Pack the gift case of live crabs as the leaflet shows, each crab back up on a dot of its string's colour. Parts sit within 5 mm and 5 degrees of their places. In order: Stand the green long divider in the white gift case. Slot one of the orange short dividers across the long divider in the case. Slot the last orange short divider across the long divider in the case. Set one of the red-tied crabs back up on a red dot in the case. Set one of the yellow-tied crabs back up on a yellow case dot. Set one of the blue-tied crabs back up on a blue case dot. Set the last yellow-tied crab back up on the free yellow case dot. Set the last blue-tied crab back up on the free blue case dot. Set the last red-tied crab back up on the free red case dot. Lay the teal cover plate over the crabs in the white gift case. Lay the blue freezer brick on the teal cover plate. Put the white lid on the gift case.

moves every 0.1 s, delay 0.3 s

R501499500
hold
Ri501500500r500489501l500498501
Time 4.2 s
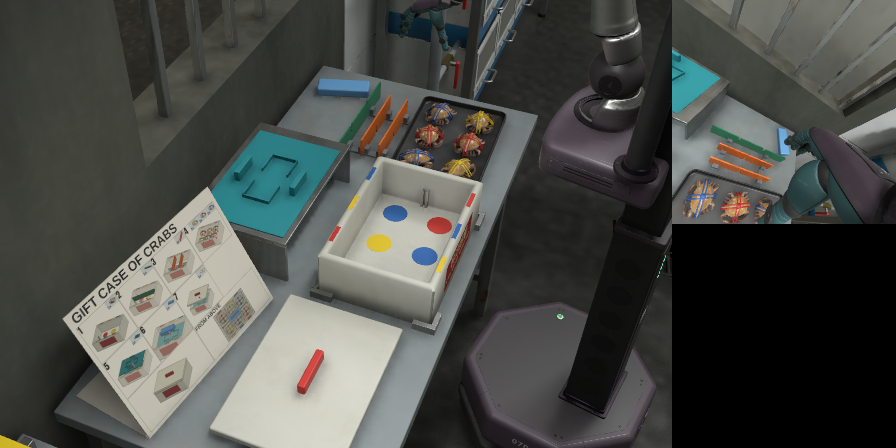C543 R558772708500600500417500555096t515488623i521606624m504606625r487607622l472604602e632665647

Ri502500500m501500500r500458494l502476507
Rm502500500r502436467l506446496
Rm502500500r503447447l507438468
Ri501500500r502475452l504460454
hold
Rl501500485
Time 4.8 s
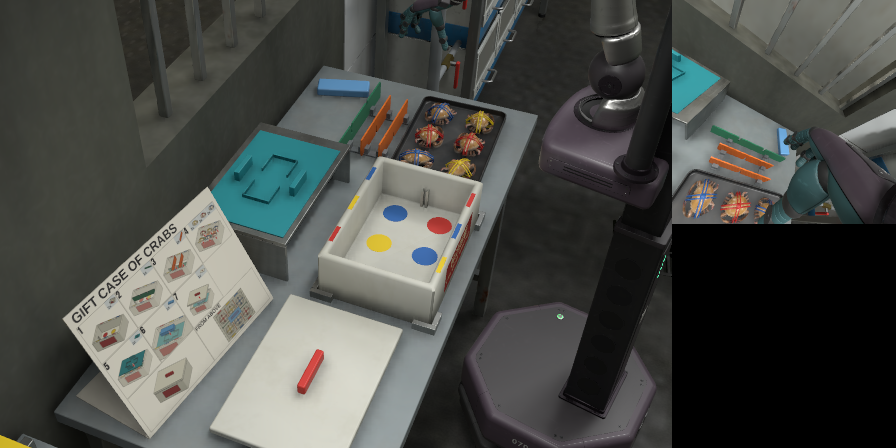C543 R558772708500600500417500555096t515488623i523605624m505606625r488565615l474579609e632665647

Rt500501500i500499500m500499500r500500498l501500494
R499498501t500512501i500485501m500488500l501500496
R495495502r500500499
R485500507500499500500t500514501i500487500m500488500
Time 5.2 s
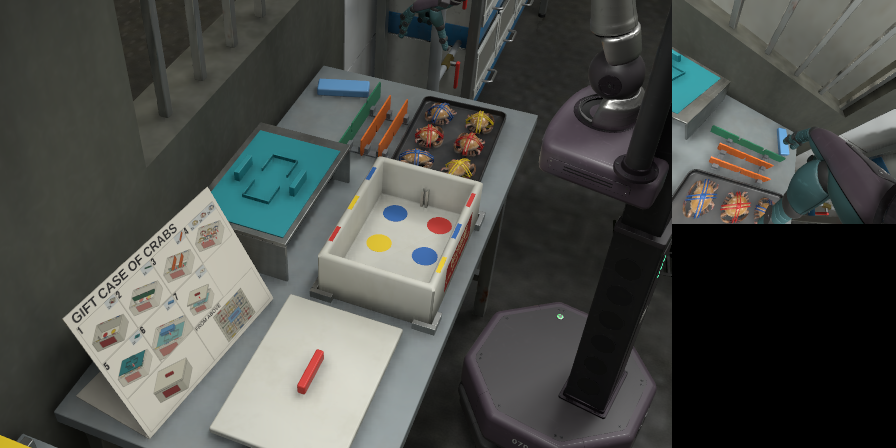C543 R558772708500600500417500555096t515488623i524605624m506606625r490540567l478539564e632665647

R473509513500497500500t500512500i500489500m500488500
R463523518500496500500t500513500i500488500m500488500
R458533519500496501500t500513500i500488500m500488500
R458540519500496501500t500512500i500488500m500488500
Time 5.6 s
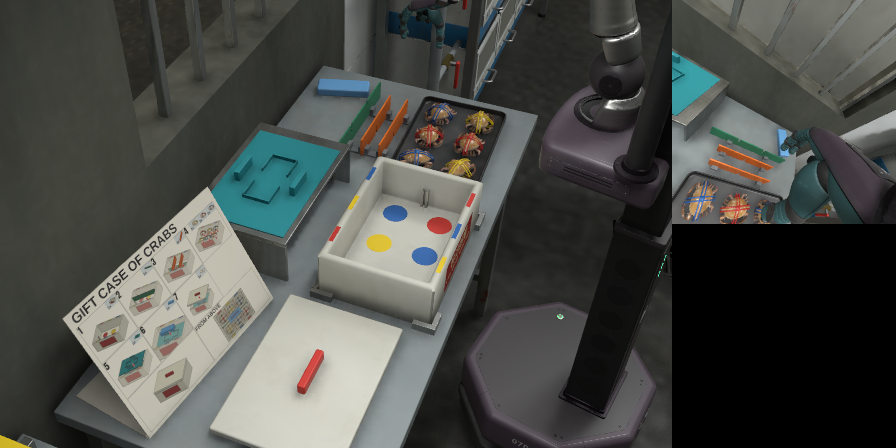C543 R555771708500600500416500555078t515500624i524590625m506595625r490540566l479539560e631665648

R460543518500495501500t500510500i500488500m500488500
R463546517500495501500t500509500i500488500m500488500
R465549516500495501500t500509500i500495500m500488500
R469552514501495501500t500509500i500496500m500495500
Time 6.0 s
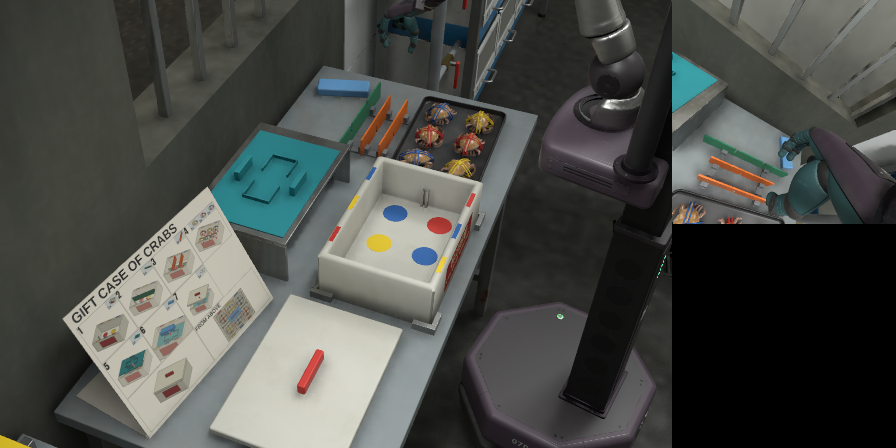C543 R541781715501600500414501551048t515515624i524576625m506580625r490540566l479539560e617673659

R472555513501495501500t500503500i500498500m500496500
R478555510501495501500t500504500
R484553508500496501500t500504499i500497499m500495499r500500499
R491544505500497501500t500501500i500499500m500499500r500501500
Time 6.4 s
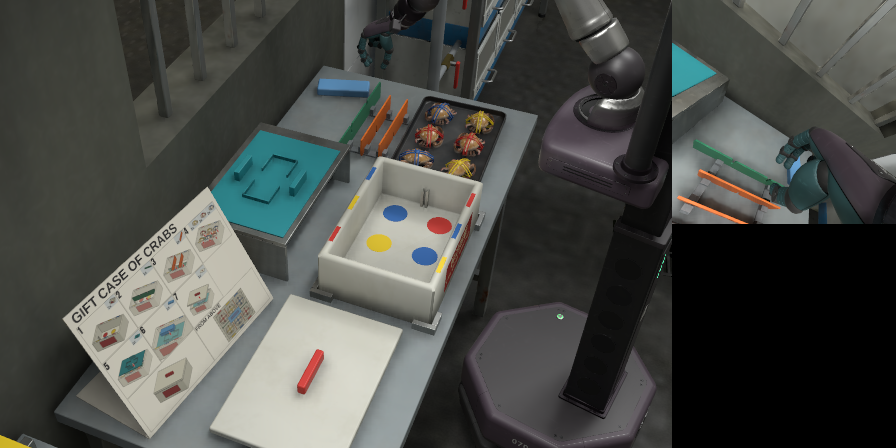C543 R528799721501600499411501545026t515526625i524566625m506566626r490540566l479539560e605686673

R496531502t500501500
R499518501t500499500i500501500
R500508499
R501503500
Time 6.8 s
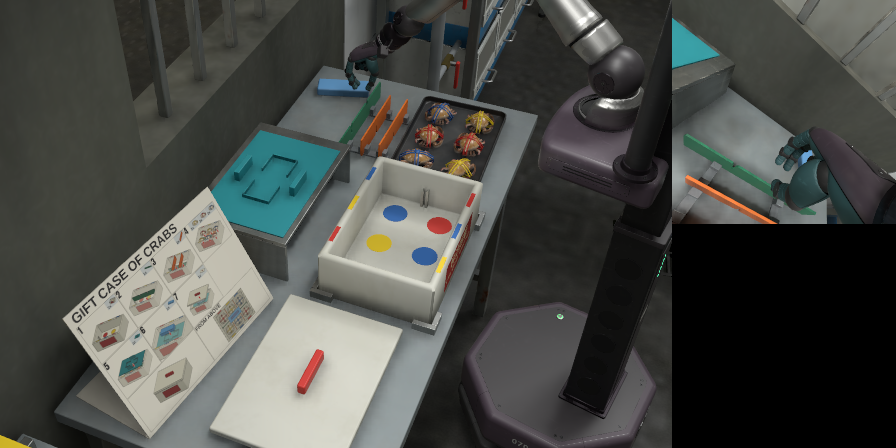C543 R521818724500600499408501540018t515530624i524563625m506563625r490540566l479539560e599701685

Rr500499500
hold
hold
hold
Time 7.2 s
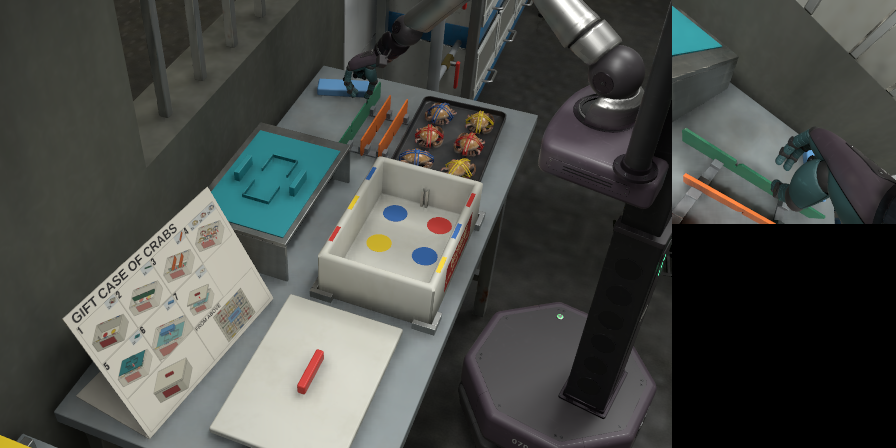C543 R520823724500600500408500540020t515529624i524564625m506564625r490541566l479539560e599705688

hold
hold
hold
R502498499
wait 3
R501501500
R501506500500499500500
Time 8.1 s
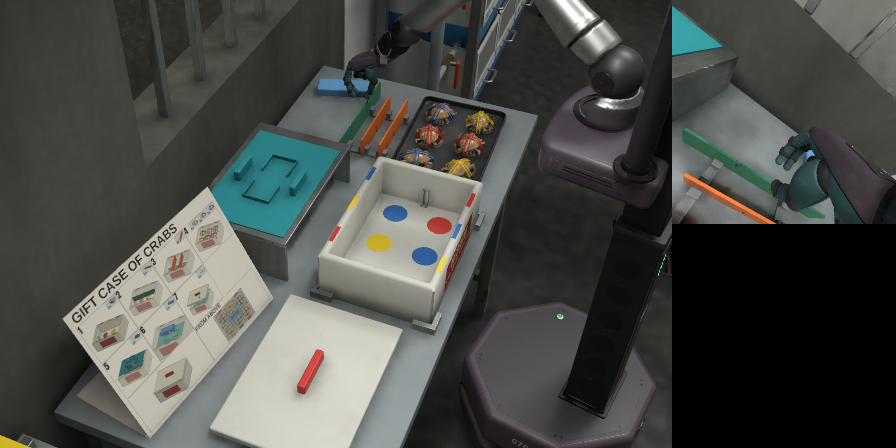C543 R521822724500600500408500540020t515529624i524564625m506564625r490540566l479539560e599704688

R500513500
R500522501
R500529500
R500532500
R501532500
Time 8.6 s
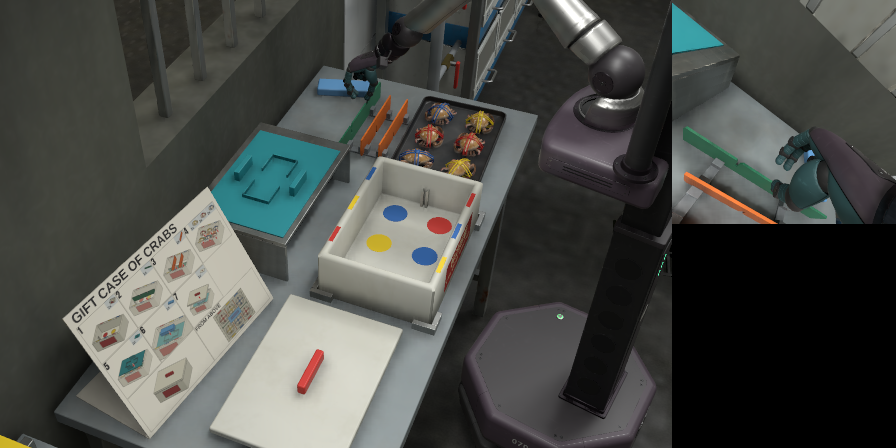C543 R521824724500600500408500539020t515529624i524564625m506564625r490540566l479539560e599706689

R501526501
R501520499
R501510499
hold
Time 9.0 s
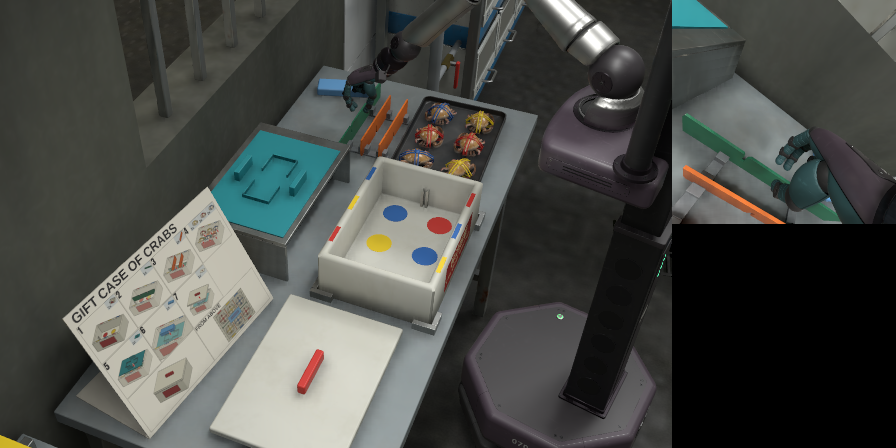C543 R520835724500600500408500539020t515529624i524564625m506564625r490540566l479539560e597715694

hold
hold
R501500500t500504501i500496501m500495500
hold
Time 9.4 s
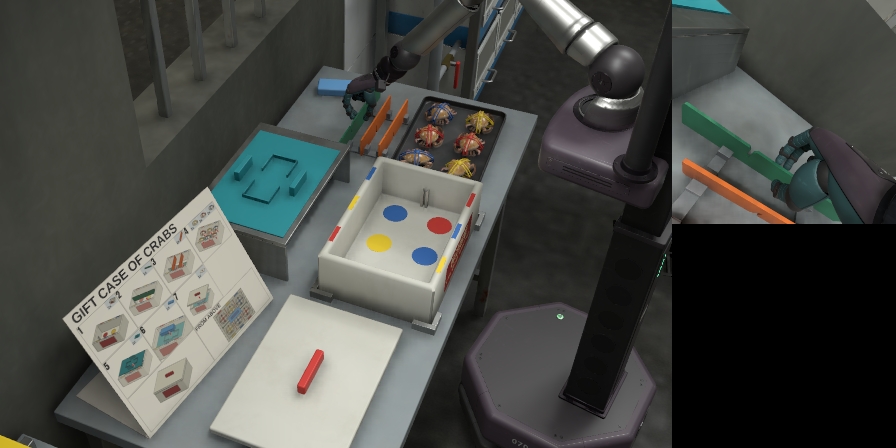C543 R520841724500600500408500539020t515529624i524564625m506564625r490540566l479539560e597719696

Rt500505500i500495500m500494500
Rt500506500i500493500m500494500
Rt500506500i500493500m500495500
Rt500505500i500494500m500494500
Rt500506499i500494499m500494499
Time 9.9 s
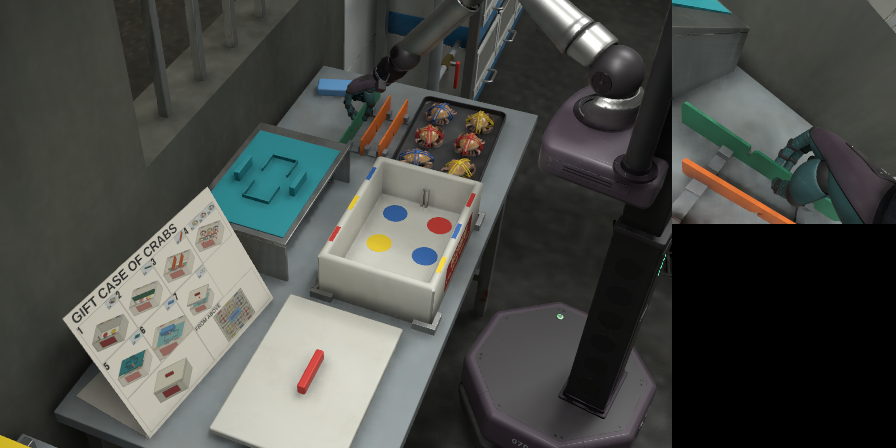C543 R520841724500600500408500539012t515533625i524560626m506559626r490540566l479539560e597719696

Rt500503499i500497499m500498499
Rt501509497i499495498m500497498r500501498l500500499
Rt501514494i498493497m500495496r500500497l501500497
R501495499t501516494m500494496
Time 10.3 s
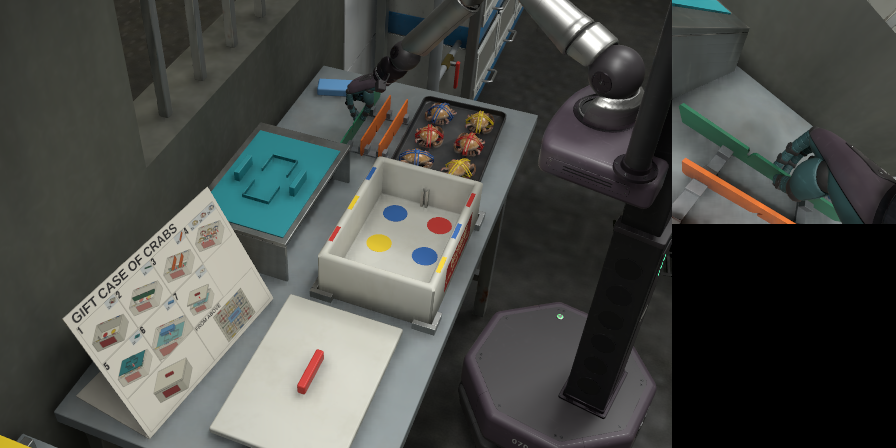C543 R520841724500600500408500539001t515537625i524554626m506554626r490540566l479539560e597719696

R501489500i498492497m499493497r500500497
R501477499r500500497l501500497
R502463499
R504449496r500500497
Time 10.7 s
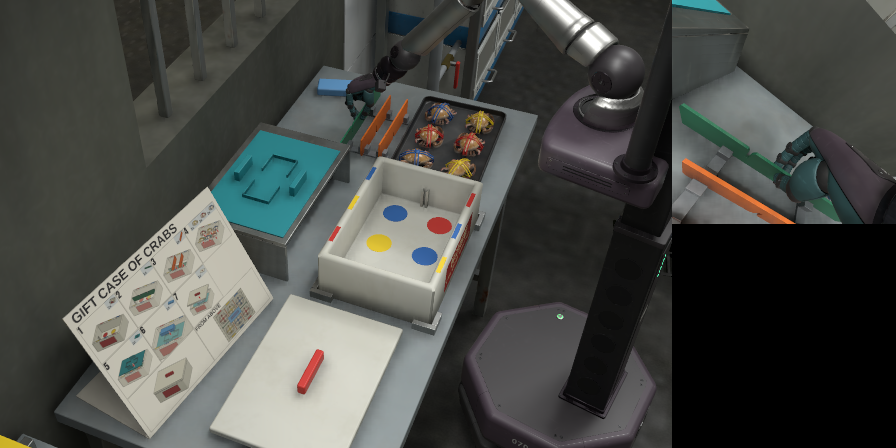C543 R520840724500600500408500539000t515539624i524553626m507554625r490540563l479539557e597719696

R508442491501499499500t502514495m500493496r500501497l500500498
R513441482
R519446473
R525453464r500501498l500501498
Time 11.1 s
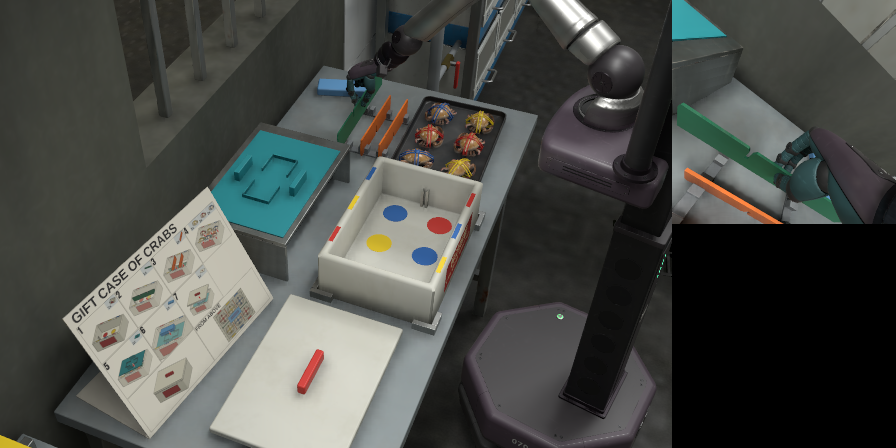C543 R521827724500600500408500539000t515539624i524553626m506554626r490540560l479539554e598710692

R529461456
R530469450
R530476447501500499500r499501499l500501499
R529481444
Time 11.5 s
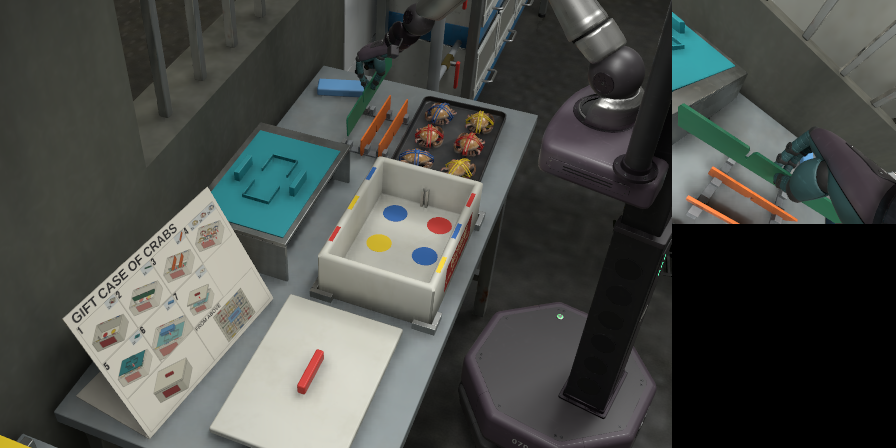C543 R527808714500600501408500538000t515539624i524553626m506553625r490541558l479540552e604692681

R527485442
R525488440r500501499l500501500
R523491439e511482457
R520493437e509485454
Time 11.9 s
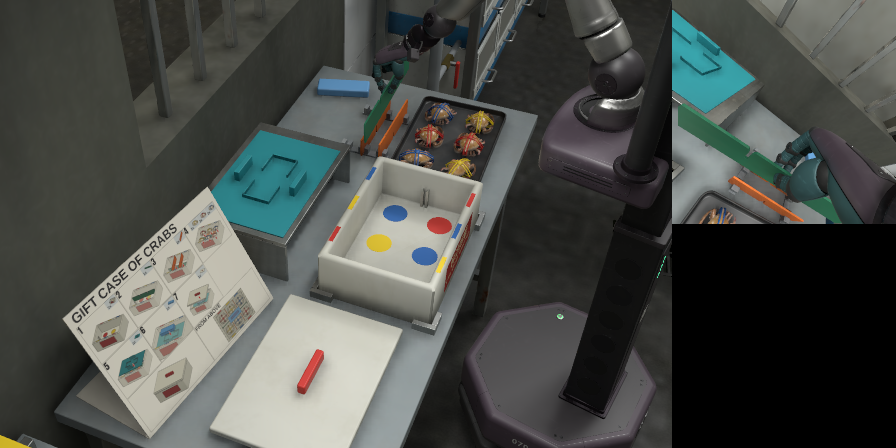C543 R537800694501600502408500538000t515539624i524553626m506553625r490542556l478541551e612679667

R517495436501500499500e507488451
R514496436e506491447
R512497436
R508499435
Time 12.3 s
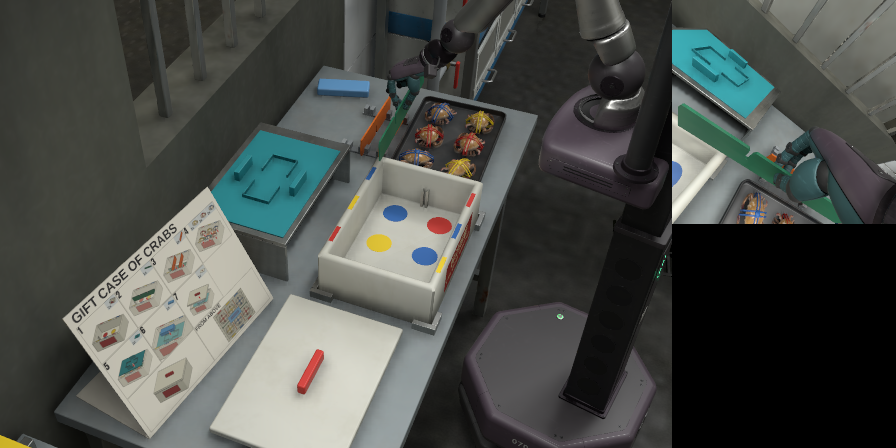C543 R545797672501600502408500539000t515539624i524553626m506553625r490543556l478542551e616671652

R505500434501500500500
R502501433
R500502434
R497504434500500499500
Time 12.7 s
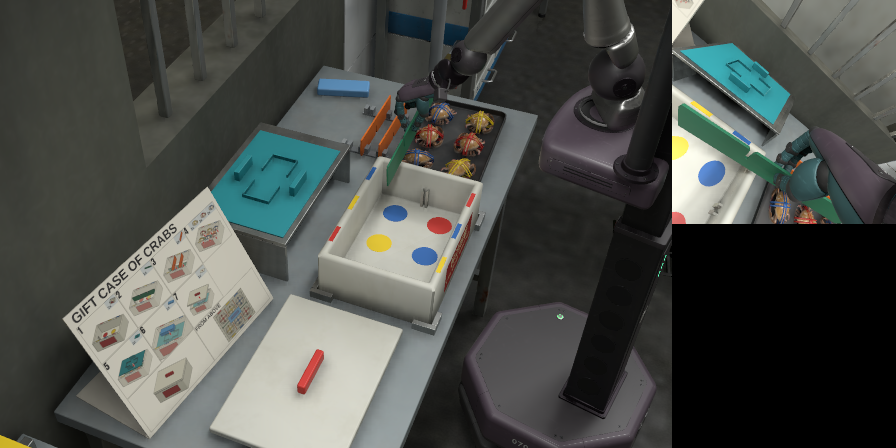C543 R548796649501600503408500539000t515539624i524553626m506553625r490543556l478542551e619669634

R495507435
R492510437
R491513442500500500500
R492515454
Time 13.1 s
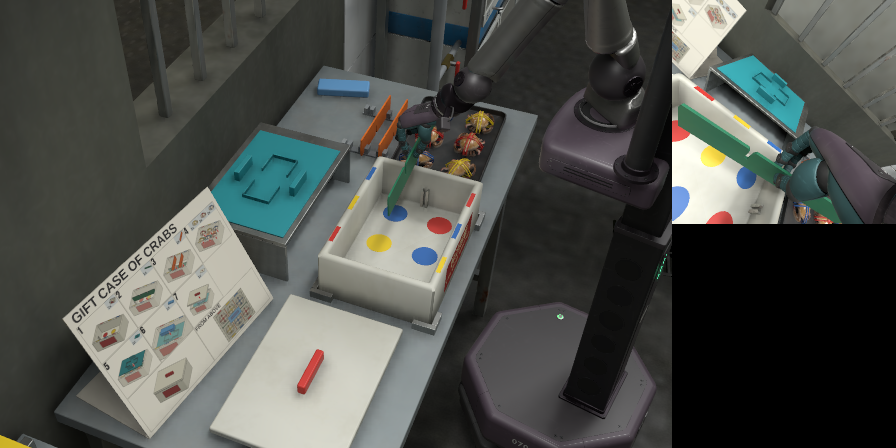C543 R547797626502600505408500539000t515539624i524553626m506553625r490543556l478542551e619670621

R495514470
R497511486
R499507494
hold
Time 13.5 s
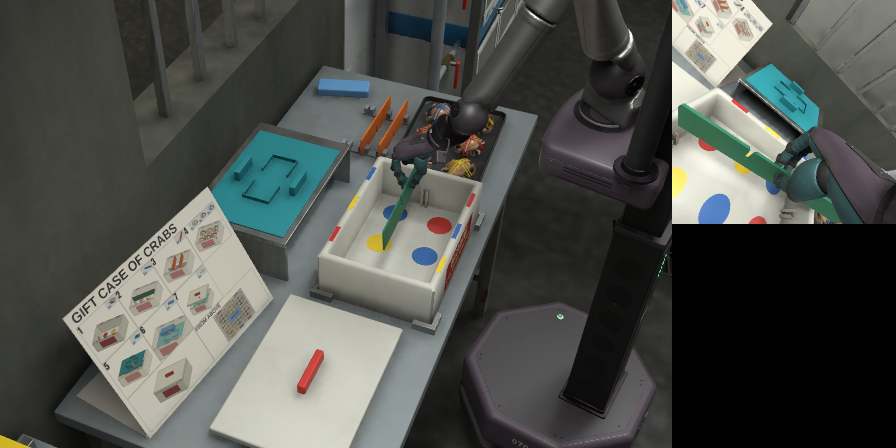C543 R543802606502600505408500539000t515539624i524553626m506553625r490543556l478542551e613674614

hold
hold
hold
hold
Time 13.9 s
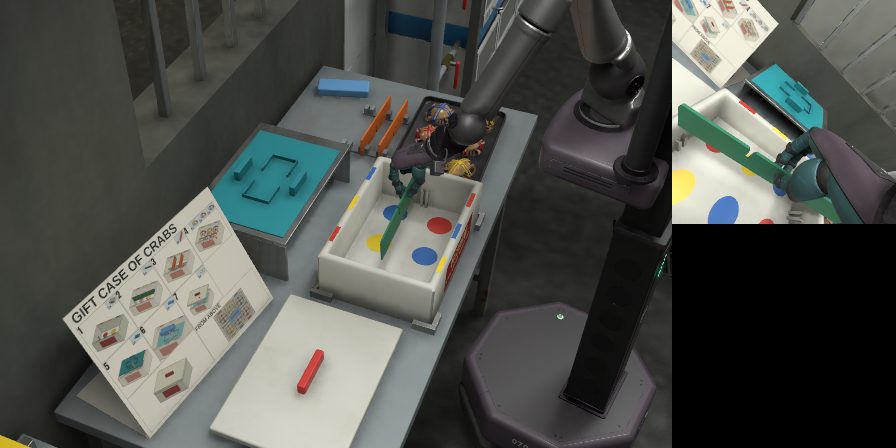C543 R542804604502600505408500539000t515539624i524553626m506553625r490543556l478542551e610677611

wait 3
R502499501
hold
Rt503514495i497491496
R501500501
hold
hold
R501504501502501502500
R500509501503501504500
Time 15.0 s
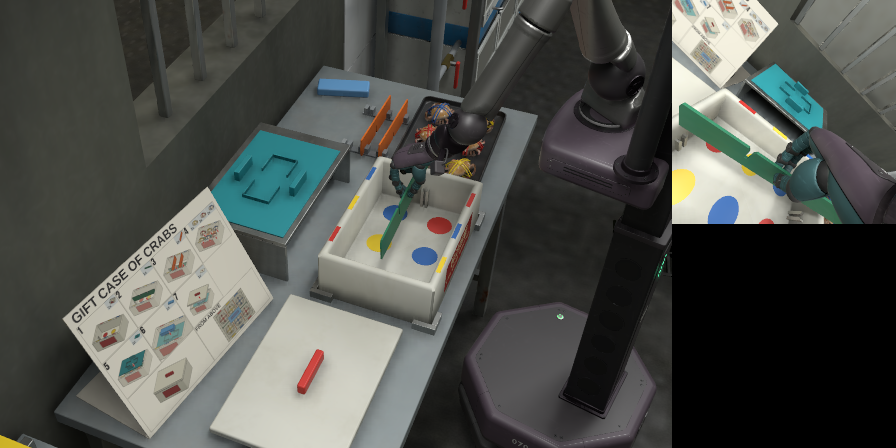C543 R543804604502600505408500539000t515539624i523553625m506553625r490543556l478542551e611677611

R501514500503501504500
R501515500e494512482
R500513498
R499509497499500501500
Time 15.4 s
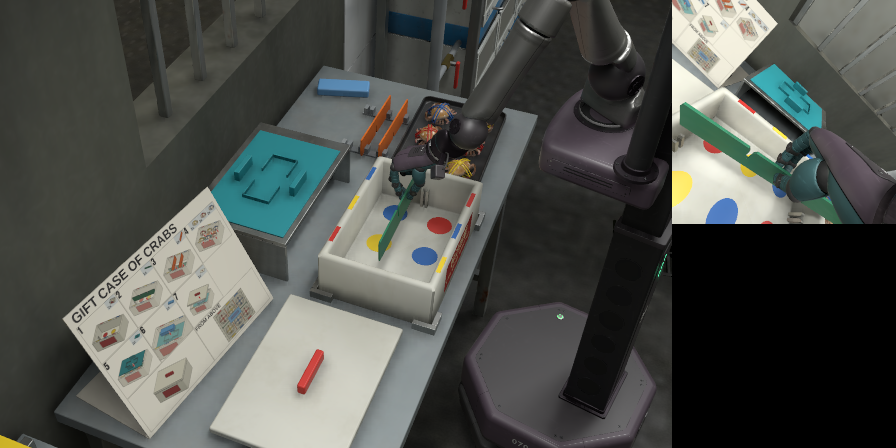C543 R542807604500600507408497539000t515539624i523553625m506553625r490543556l478542551e610678609

R500508498498500501500
R501508501497500502500
R502511503496500502500
R503514503496500502500
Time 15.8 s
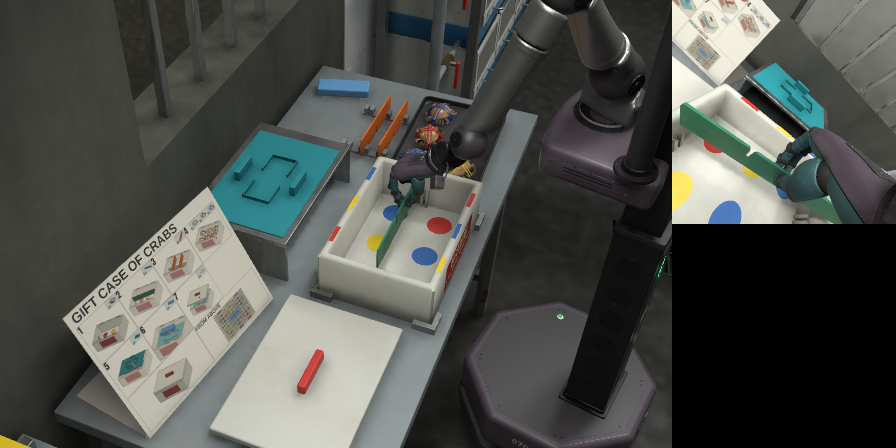C543 R542811603498600507408495540000t515539624i523553625m506553625r490543556l478542551e608682604

R503519503496500501500t502514495i499492497
R502521502
R502520502
R501516501
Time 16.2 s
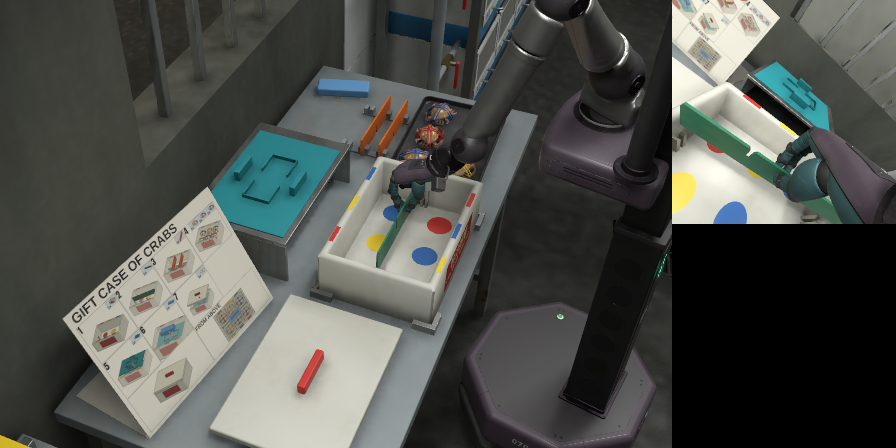C543 R542816604496600503408495540000t515539624i523553625m506553625r490543556l478542551e606684602

R501513501
R501513501
R501516500
R502520500
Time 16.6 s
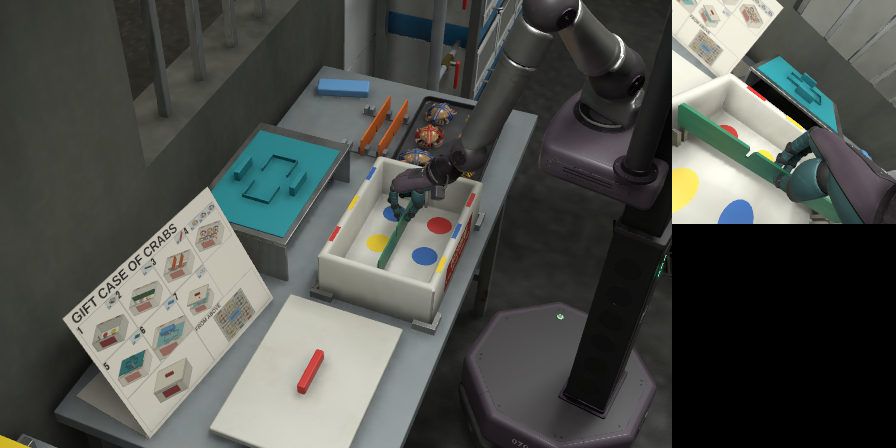C543 R542823604496600501408496540000t515539624i524553625m506553625r490543556l478542551e601689600

R501523500
R501525501
R501522501
R502517501e490516494
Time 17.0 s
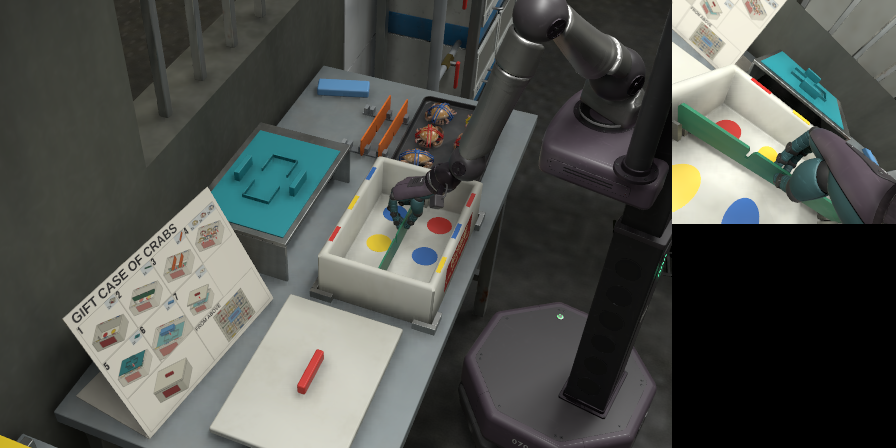C543 R542829604496600501408496540000t515539624i524553625m506553625r490543556l478542551e597693599

R501510500
R501506500
R501503500
hold
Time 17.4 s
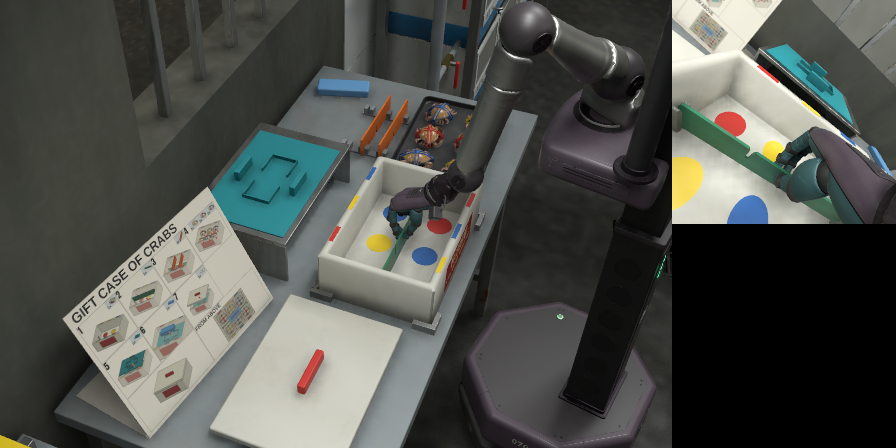C543 R542836604496600501408496540000t515539624i524553625m506553625r490543556l478542551e592700598

hold
R502499501t502511497i498494498m500495498
R502498501t501504499i499498499m500498499
R501497501t500499500i500501500m500501500
R501496500t500497500i500503500m500503500
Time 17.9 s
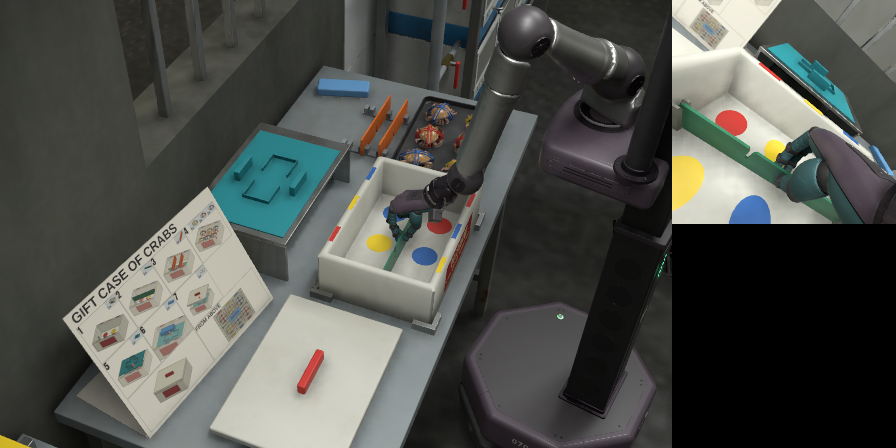C543 R542838604496600501408496540000t515539624i524553625m506553625r490543556l478542551e591702597

R501491500t500495500i500505500m500505500
R501483501t500490500i500512500m500510500r500500503l501498502
R501471504t500493500i500509500m500508500r500499504l501497503
R501461510r500498507l500499504
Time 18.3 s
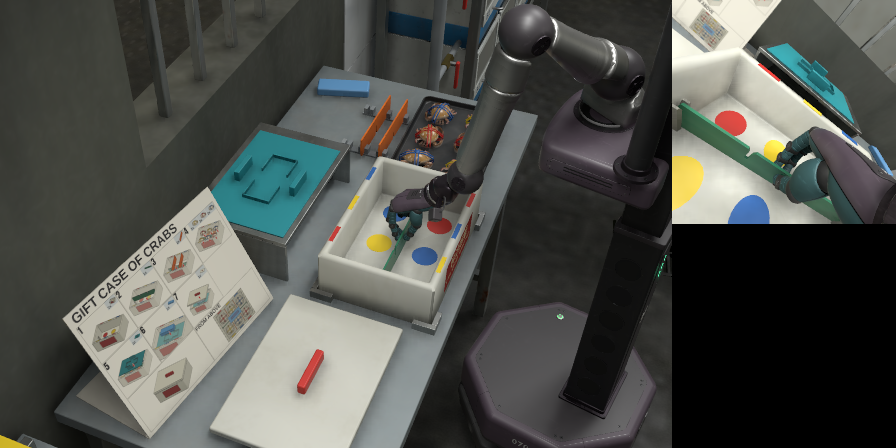C543 R542837604496600501408496540004t515537624i524555626m506556625r490543556l478542551e591701597

R502458525i500501500r500499504l500499503
R502461542r500500504l500500502
R502469556r500500502l501500502
R502476562500500499500r500500502
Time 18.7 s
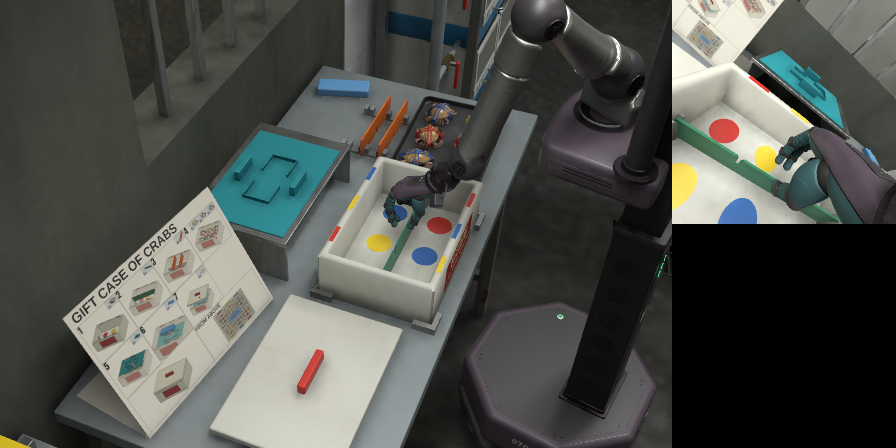C543 R542826606496600501408496540020t515529624i524565626m506564625r490541561l478540554e596694599

R503482564r500500502l500500502
R503485565r500500502l500500502
R503489566
R503491567500500499500r500499501l500500502
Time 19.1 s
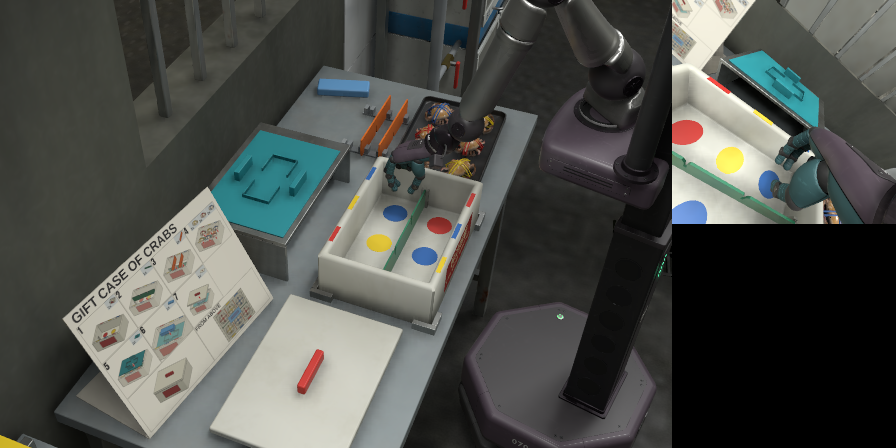C543 R543816625496600501408496540021t515529624i524565626m506564625r490541564l479540557e601683612

R503493567
R503494567
R503496567l501500500
R503498567499500500500
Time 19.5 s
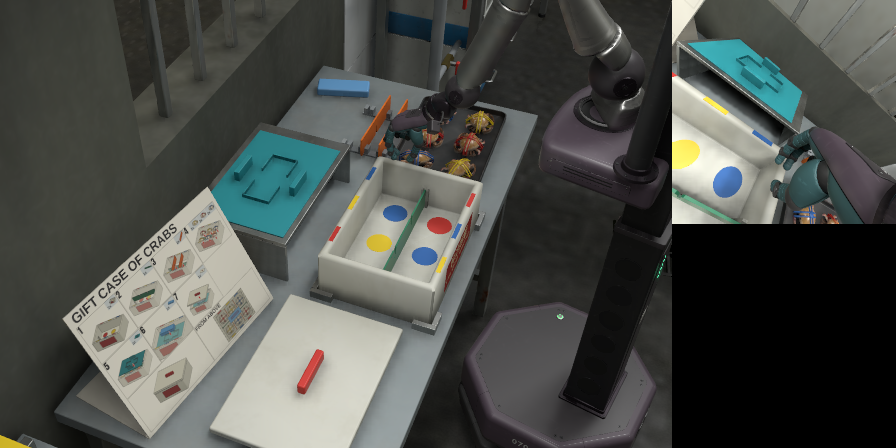C543 R543812649497600501408497540021t515529624i524565626m506564625r490541566l478539559e601679631

R503500567499500499500
R503501567
R503503567
R503505567
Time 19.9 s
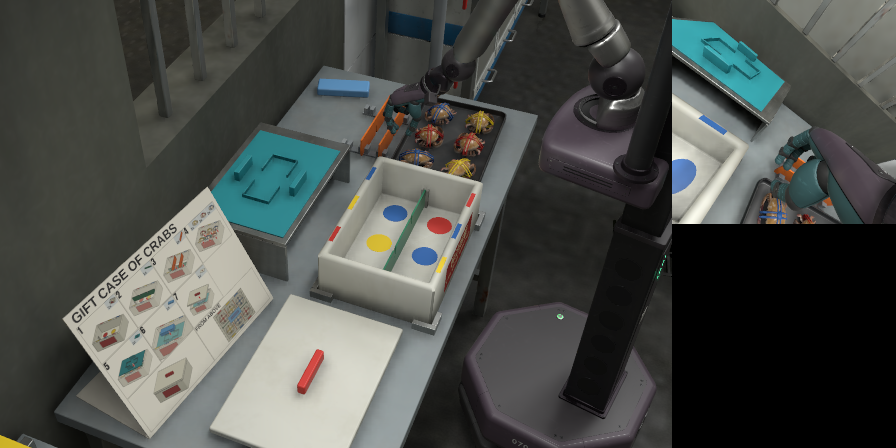C543 R544811672498600501408498540021t515529624i524565626m506564625r490540566l479539559e604678651

R503508567500500500500
R503511566
R503516561
R503520553500500500500
